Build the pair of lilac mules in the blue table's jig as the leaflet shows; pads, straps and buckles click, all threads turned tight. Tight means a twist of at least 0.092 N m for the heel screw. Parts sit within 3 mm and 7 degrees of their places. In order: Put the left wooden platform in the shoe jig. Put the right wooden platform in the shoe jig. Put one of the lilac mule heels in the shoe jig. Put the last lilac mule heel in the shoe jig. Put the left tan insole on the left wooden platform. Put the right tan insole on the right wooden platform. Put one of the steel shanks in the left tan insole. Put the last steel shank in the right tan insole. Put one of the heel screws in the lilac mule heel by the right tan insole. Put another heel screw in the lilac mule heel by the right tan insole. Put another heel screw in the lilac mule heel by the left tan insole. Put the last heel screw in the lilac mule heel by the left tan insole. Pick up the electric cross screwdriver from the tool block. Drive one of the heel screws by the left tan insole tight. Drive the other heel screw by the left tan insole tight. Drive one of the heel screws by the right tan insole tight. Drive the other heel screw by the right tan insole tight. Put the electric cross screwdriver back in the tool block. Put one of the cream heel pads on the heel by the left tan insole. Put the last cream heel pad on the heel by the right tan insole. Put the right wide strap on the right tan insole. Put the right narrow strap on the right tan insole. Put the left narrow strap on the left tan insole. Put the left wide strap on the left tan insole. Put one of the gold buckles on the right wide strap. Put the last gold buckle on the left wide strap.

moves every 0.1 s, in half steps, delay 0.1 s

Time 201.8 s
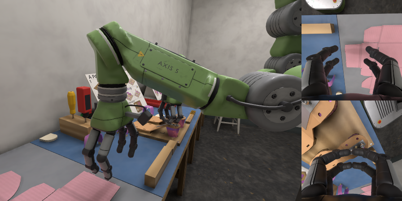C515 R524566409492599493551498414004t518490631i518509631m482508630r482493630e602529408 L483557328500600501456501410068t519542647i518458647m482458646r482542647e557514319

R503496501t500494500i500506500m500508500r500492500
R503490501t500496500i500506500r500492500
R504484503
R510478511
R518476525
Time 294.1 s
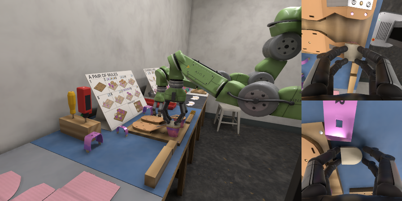C515 R519581475500600500546500589054t518465646i518535647m482535647r482464647e592521449 L529563410500600500595500469031t518526647i518479647m482480647r482520647e584523360

Rt500505500i500495500m500495500r500505500 L503482496t500516499i500481499m500478499r500534496
Rt500505500i500495500m500499500r500505500 L502478495t500505500i500490500m500488500r500513498
Rt500499500i500495500r500499500 L490484483500504500500t500498501m500497500r500499500
Rt500501500i500499500r500501500 L472492464500506500500t500497501r500492502
Rt500511497i500485496m500482496r500516496 L453492442500508500500m500501500r500494501
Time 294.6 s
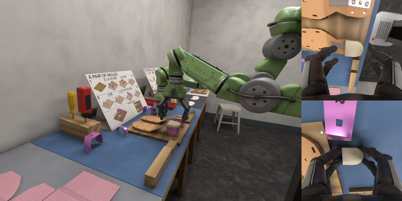C515 R519581475500600500546500589045t518468647i518529647m482534647r482467647e592521449 L528559408500600500595500468074t518545646i518456646m482455646r482549646e583520360

R501498497t500524493i500471489m500467489r500533489 L440490424499510498500
R507482490t500530488i500461482m500457482r500542482 L432488410497512499500
R512464483500508500500 L426488402498512501500r500499500
R521452468500534500500m500457481 L422488399498512501500
R529450453500560500500t500527490i500464484m500458482 L423488401500514500500
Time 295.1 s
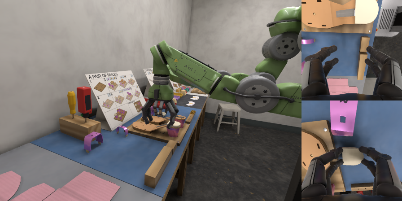C515 R520576472499600500550500587038t518473646i518526646m482533647r482470646e593520448 L510557387501600500591499459072t518544647i518456646m482456646r482544646e577519355

R535454442500574500500 L427488406500514500500
R537460437499578498500 L434488414498512501500
R538466434499580498500 L449490433498508501500
R539468433497580499500 L463494453498506501500
R541472432497580499500 L482496475
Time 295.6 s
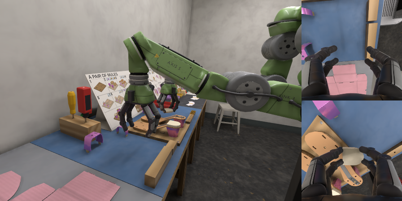C515 R529566457499600501593501538038t518473646i518526646m482533647r482470646e602522441 L494554366503600500587497450072t518544647i518456646m482456646r482544646e564516350

R541474432497578499500e530494475
R542478434499576498500e530494475 L502498499499500503500
R541482437499572498500e527500478
R536496444499560498500e522508481
R525506455499542498500
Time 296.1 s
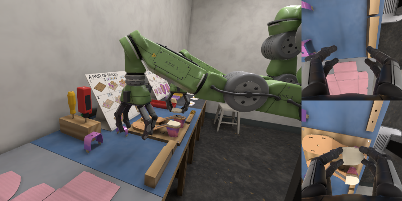C515 R539560440499600501596502473038t518473646i518526646m482533647r482470646e611523434 L492554364502600499586498449072t518544647i518456646m482456646r482544646e562516349

R516514473499522498500
R508514489
R505508497
R504504500497500499500
L504498500
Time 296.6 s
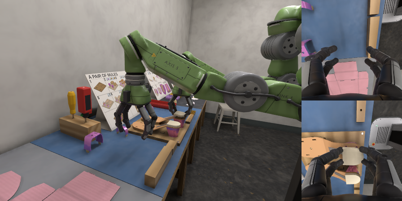C515 R542563435500600501592501460038t518473646i518526646m482533647r482470646e615526432 L492554364502600499586498449072t518544647i518456646m482456646r482544646e562516349

hold
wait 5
R503500501 L502498504
hold
hold
hold
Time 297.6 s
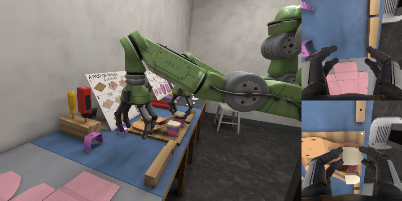C515 R542563435500600500591500460038t518473646i518526646m482533647r482470646e615526432 L492554364502600499586498449072t518544647i518456646m482456646r482544646e562516349

R502502504500498500500
R502504504500494500500
R503504505500492500500
R503504505500492500500
R503504505
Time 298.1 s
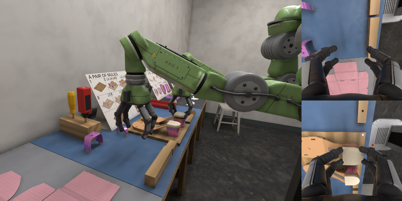C515 R542564436500600500593500463038t518473646i518526646m482533647r482470646e615526432 L492554364502600499586498449072t518544647i518456646m482456646r482544646e562516349

R502502504500498500500
R503500501500498500500
hold
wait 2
R502500499
R502502499500498500500
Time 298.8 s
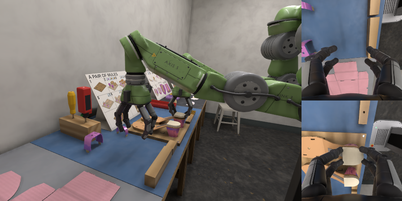C515 R542564437500600500594500465038t518473646i518526646m482533647r482470646e615526432 L492554364502600499586498449072t518544647i518456646m482456646r482544646e562516349

R502502499
R503504501
hold
R502502499
R502502499
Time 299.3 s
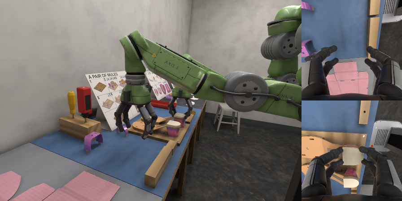C515 R542565437500600500594500466038t518473646i518526646m482533647r482470646e615527432 L492554364502600499586498449072t518544647i518456646m482456646r482544646e562516349

hold
R503502501
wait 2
R503502501497500499500
R503500501
R504500503
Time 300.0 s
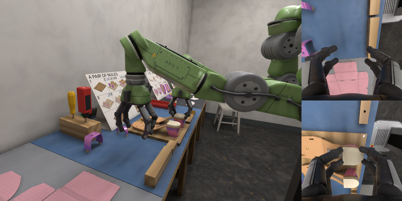C515 R542566437501600499594499466037t518473646i518526646m482533647r482470646e614527432 L492554364502600499586498449072t518544647i518456646m482456646r482544646e562516349

hold
hold
R503502501
hold
R503502501
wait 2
R503504501
R504508500
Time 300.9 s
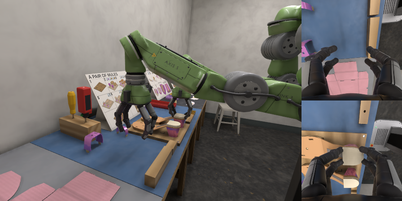C515 R542566437501600499594499466037t518473646i518526646m482533647r482470646e614527433 L492554364502600499586498449072t518544647i518456646m482456646r482544646e562516349

R504514500
R504518500e504506500
R506522499e504504500
R507526501501500497500e504510500
R507528501i500463483r500539484e504514500
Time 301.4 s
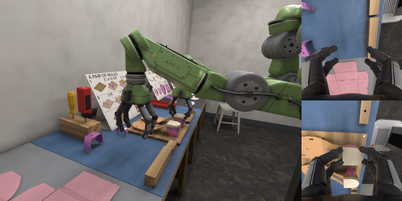C515 R542566437499600499594500466038t518473646i518526646m482533646r482470645e615527433 L492554364502600499586498449072t518544647i518456646m482456646r482544646e562516349

Re502512499
R507528501
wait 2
R509532500501500493500
R509534500502500490500
R509538500
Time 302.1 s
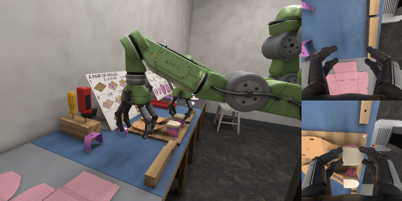C515 R542566437499600499594501466038t518473646i518526645m482532646r482470645e615528433 L492554364502600499586498449072t518544647i518456646m482456646r482544646e562516350

R509540500
hold
hold
R504520500t500521493i500471489m500467489r500530491
R500504500t500507498i500489497m500488498r500511498
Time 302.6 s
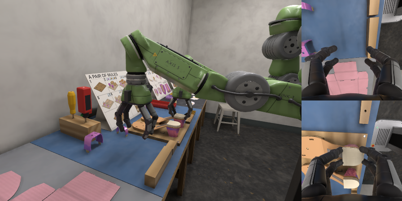C515 R542566437499600500594501466038t518473646i518526646m482532646r482470644e615528432 L492554364502600499586498449072t518544647i518456646m482456646r482544646e562516350

R500500500t500499500i500501500m500500501r500500501
R502500499i500501500m500501500r500499500
Rt500498500i500501500r500498500
R502496499t500498500m500501500r500498500
R497482499499500498500t500493500i500506500m500504500r500495500
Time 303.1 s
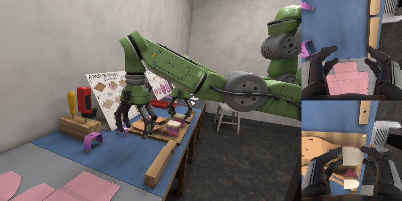C515 R541566437503600500594498466043t518470646i518529646m482535647r482468645e614526432 L492554364502600499586498449072t518544647i518456646m482456646r482544646e562516349

R494470496t500492501i500510501m500506500r500492501
R495474498501500497500i500511501m500506500r500494501
Ri500505501m500502500r500498501
R502498499500500500500i500501500m500498500
hold
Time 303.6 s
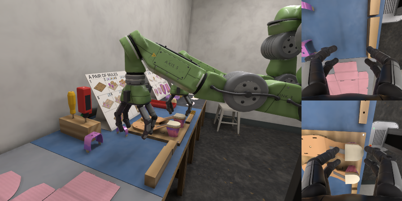C515 R540562436505600500594496466062t518462647i518540647m482541647r482461646e611521432 L492554364502600499586498449072t518544647i518456646m482456646r482544646e562516349

hold
R505500502500502504500t500503500i500497500m500498500r500503500
R505500502500502509500t500509500i500492500m500492500r500508500
Rt501512500i500488500m500488500r500512500
R504500500t500512500i500488500m500488500r500512500
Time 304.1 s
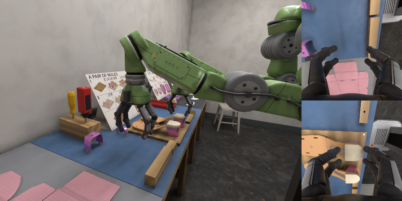C515 R540562436500600500594500465051t518467647i518535647m482535647r482466647e613523432 L492554364502600499586498449072t518544647i518456646m482456646r482544646e562516349

Rt500513500i500488500m500488500r500512500
Rt500513500i500487500m500487500r500512500
R502500499t500511500i500487500m500487500r500512500
Rt500506500i500494500m500494500r500505500
Ri500494500m500494500r500505500
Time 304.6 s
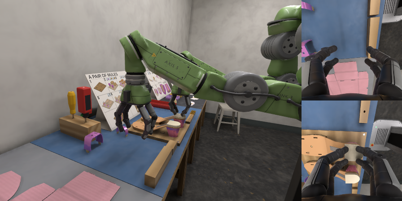C515 R540562436500600500594500465014t518487647i518516647m482516647r482484647e614524432 L492554364502600499586498449072t518544647i518456646m482456646r482544646e562516349

R503500501t500507497i500489496m500489496r500510496
R503502501t500501500i500497500m500497500r500502500
Rt500499500r500500501
R503506501
R503508501i500502500
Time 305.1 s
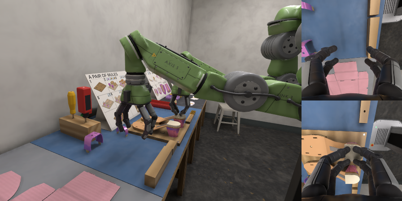C515 R541562436500600500594500465006t518489646i518511647m482511647r482488647e614524432 L492554364502600499586498449072t518544647i518456646m482456646r482544646e562516349

R503512501
R504518500
R506526499
R507532501i500501501
R509534500
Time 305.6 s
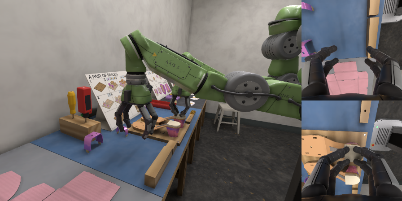C515 R541563436499600500594501465007t518488646i518511646m482512646r482488646e614525432 L492554364502600499586498449072t518544647i518456646m482456646r482544646e562516349

R509540500
R509540500500500496500i500500501m500499500r500502499
Rt500506498i500493497m500492497r500510496
Rt500512495i500485493m500484493r500518492
Rt500519491i500476487m500475487r500526486
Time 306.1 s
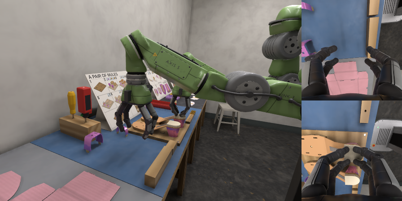C515 R541564436498600501594503466004t518488645i518508644m482508644r482492644e614526432 L492554364502600499586498449072t518544647i518456646m482456646r482544646e562516350

Rt500522489i500475484m500473483r500527483
R514532498t500520490i500478486m500474484r500525484
R510516498t500507497i500493496m500488494r500511494
R506502499t500481504i500523506m500518504r500481504 L503498501
R504494500t500463504i500544506m500540504r500460504
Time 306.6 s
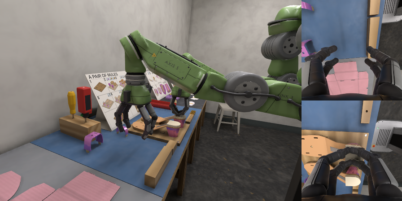C515 R540564437499600501594502466000t518491643i518502641m482506643r482495643e614526432 L492554364502600499586498449072t518544647i518456646m482456646r482544646e562516349

R504488500t500459503i500544505m500541504r500459504
R504486500t500471500i500534501m500538500r500463500
R501482497500502500500t500491499i500518498m500518498r500484498
R494478483500510500500t501500500i500505499m500505499r500496499
R487480467499518498500t500503500m500497500
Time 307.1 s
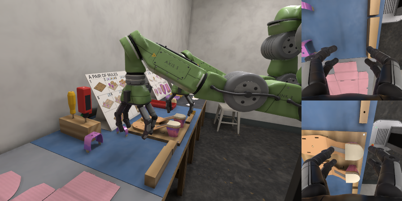C515 R540561436500600500593500464085t518449646i518550646m482552646r482449646e614523432 L492554364502600499586498449072t518544647i518456646m482456646r482544646e562516349

R478480448498528496500i500498500
R473478438498534496500
R475476441499532498500r500501500
R481482454497524499500e475480485 Le498502501
R491488476498514501500
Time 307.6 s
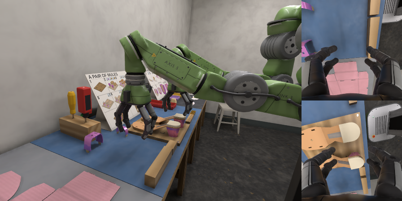C515 R534555423503600500582498442081t518452646i518549646m482548646r482451646e606519428 L492554364502600499586498449072t518544647i518456646m482456646r482544646e562516349

hold
hold
hold
R503500501
hold
B502498500
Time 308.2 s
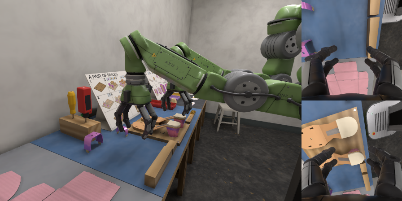C515 R533555421502600499579497439081t518452646i518549646m482548646r482452646e605517427 L492554364502600499586498449072t518544647i518456646m482456646r482544646e562516349

B510493500
B520486500
B531479500
B540472501
B547467501
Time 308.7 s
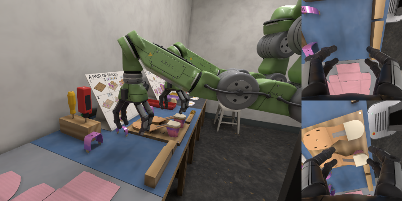C515 R529554427502600499579498439081t518452646i518549646m482548646r482452646e600517435 L488554371502600500586499449072t518544647i518456646m482456646r482544646e558516357

B551464501
B553463500
B552464500
B549466501
B544470501
